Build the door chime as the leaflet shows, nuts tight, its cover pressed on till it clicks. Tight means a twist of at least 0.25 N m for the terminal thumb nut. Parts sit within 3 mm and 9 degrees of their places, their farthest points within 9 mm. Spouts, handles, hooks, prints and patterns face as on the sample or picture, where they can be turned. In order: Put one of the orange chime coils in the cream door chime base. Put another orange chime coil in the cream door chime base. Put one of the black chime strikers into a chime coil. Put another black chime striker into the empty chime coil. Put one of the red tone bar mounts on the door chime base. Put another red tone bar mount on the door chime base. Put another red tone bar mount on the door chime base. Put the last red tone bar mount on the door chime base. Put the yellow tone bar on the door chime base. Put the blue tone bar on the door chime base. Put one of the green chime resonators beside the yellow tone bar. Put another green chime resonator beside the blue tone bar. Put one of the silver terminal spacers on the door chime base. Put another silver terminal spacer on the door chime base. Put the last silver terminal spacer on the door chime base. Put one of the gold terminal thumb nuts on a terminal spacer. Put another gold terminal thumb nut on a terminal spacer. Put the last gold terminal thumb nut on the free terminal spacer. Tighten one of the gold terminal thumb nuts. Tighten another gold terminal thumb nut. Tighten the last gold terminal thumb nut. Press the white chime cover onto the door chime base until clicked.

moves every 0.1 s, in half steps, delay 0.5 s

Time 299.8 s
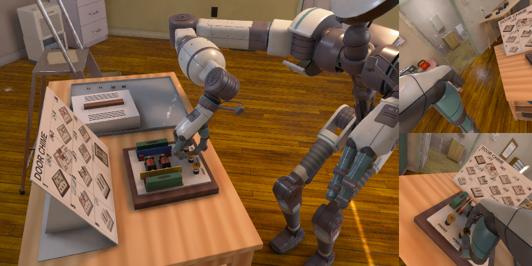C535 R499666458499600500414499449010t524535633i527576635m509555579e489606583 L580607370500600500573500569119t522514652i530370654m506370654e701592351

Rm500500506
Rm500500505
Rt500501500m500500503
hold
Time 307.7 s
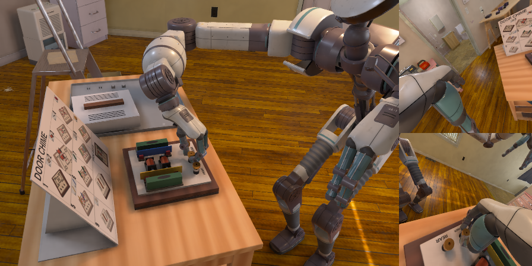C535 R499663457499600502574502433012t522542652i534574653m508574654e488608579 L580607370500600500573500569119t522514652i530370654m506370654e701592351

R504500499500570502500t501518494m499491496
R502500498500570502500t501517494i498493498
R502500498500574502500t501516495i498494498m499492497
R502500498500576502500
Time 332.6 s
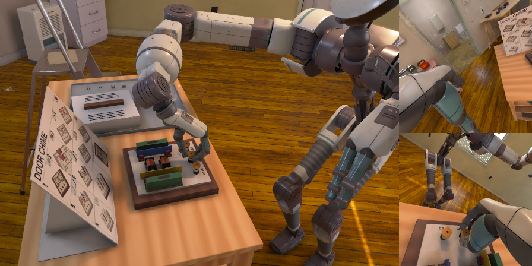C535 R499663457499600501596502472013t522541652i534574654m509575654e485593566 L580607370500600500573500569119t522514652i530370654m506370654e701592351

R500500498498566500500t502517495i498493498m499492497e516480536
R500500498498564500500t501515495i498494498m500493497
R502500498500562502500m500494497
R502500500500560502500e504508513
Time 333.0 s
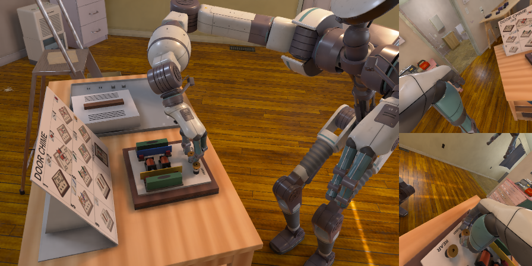C535 R500663457498600501555501417012t521541653i534574654m509574654e490591585 L580607371500600500573500569119t522514652i530370654m506370654e701592351

R500500500500560502500i499494498e499526508
R500500498500564500500
R500500498500570502500t502518495i498492498m499492497
R500500498500572502500t502519494
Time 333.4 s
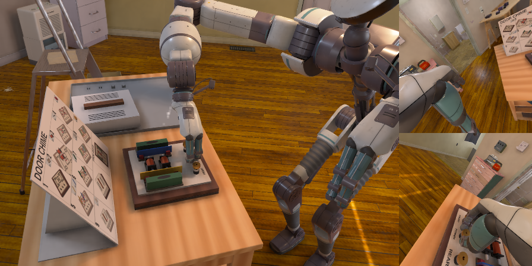C535 R500663457499600500510500401013t522540653i534574654m509574654e493587594 L580606370500600500573500569119t522514652i530370654m506370654e701592351

R500500498500578502500i498492497
R500500498502586502500t502518494e475490422
R500500496502594502500t502517495i499493497m500493497
R500500496504602502500t502516495e469490379
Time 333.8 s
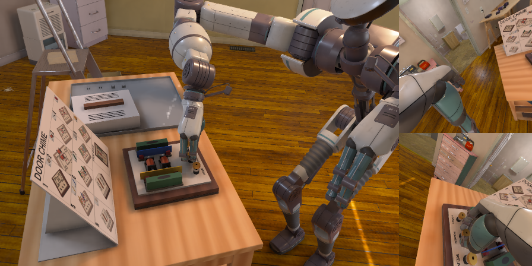C535 R500663457499600501465500406013t521541652i534574654m509575654e494590595 L580606370500600500573500569119t522514652i530370654m506370654e701593351

R498500498504606500500
R499500496504606500500e482496367
R500500496504606502500t502517495e492458366
R500500498506606503500e506414366 Le502496500
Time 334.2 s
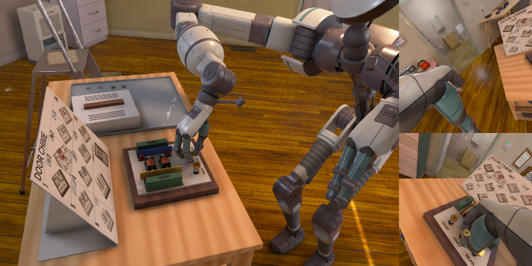C535 R501663457500600500419500441013t521541653i533574654m508575654e490590586 L580606370500600500573500569119t522514652i530370654m506370654e701592351

R500500498506582501500t503518494m500492497e515414395
R500498498506542501500
hold
Ri498492498m500490496
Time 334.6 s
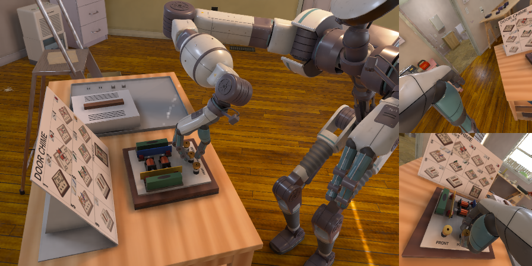C535 R501663457501600499401501513013t520541653i533573653m509575654e485590562 L580606370500600500573500569119t522514652i530370654m506370654e701593351

hold
Rt501509498i499496499m500495498
Rt499500500i500500499m500501500
hold
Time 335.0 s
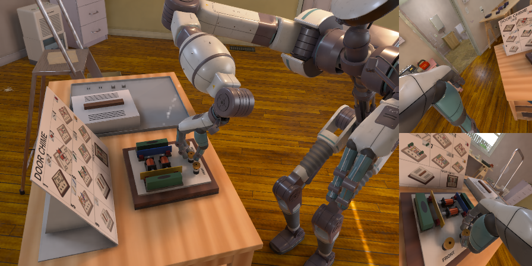C535 R501663456499600500418500557013t520542652i534574654m509576654e487576543 L580607370500600500573500569119t522514652i530370654m506370654e701593351

Rt500500499i500501500m500501500
Rt500500499i500501500m500501500
Rt500499500i500501500m500502500
Rt500497500i500504500m500504500
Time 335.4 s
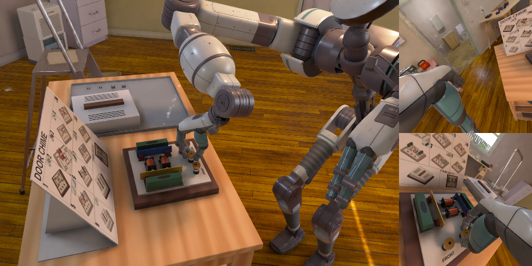C535 R500663456499600501418499557014t520541653i533574654m509576654e487576542 L580607370500600500573500569119t522514652i530370654m506370654e701593351

Rt500497500m500504500
Rt500498500
Rt501499500
Rt501499501i500501501
hold
R500500500500476500500t501499501e500492518
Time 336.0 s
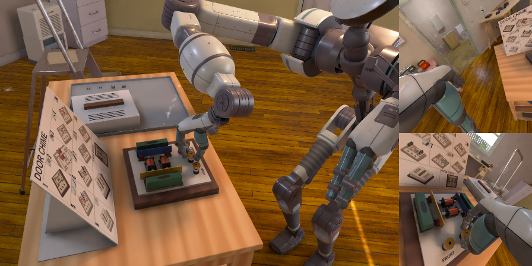C535 R500663456500600501418499557019t520538652i534577654m509579655e487576542 L580607370500600500573500569119t522514652i530370654m506370654e701593351

R500500500500430498500t501499500i500501500e501482557
R500500504500396498500
R501500506498384498500e507496626
R501500506498384498500
R501498504496388500500e519514643
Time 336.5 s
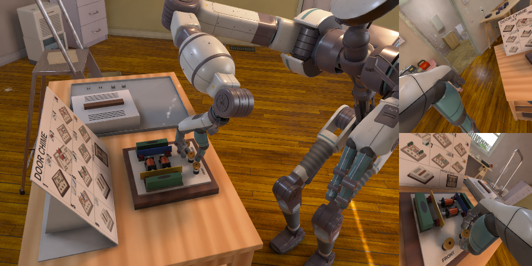C535 R500663456500600501417499555025t520535653i534581655m509582655e487576542 L580607370500600500573500569119t522514652i530370654m506370654e701593351

R500498504496396500500
R500498502496406498500e525514608
R500500502498414498500
R498498502496422498500
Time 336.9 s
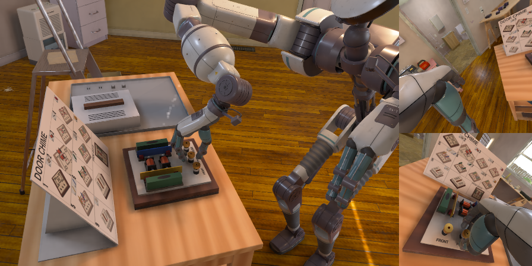C535 R501663456500600502401500486027t521535653i534582655m509582655e487574558 L580607371500600500573500569119t522514652i530370654m506370654e701592351

R498500502496432498500e515504542
R498500502498440498500
R498498500498444498500
R498500500498446498500e501518508
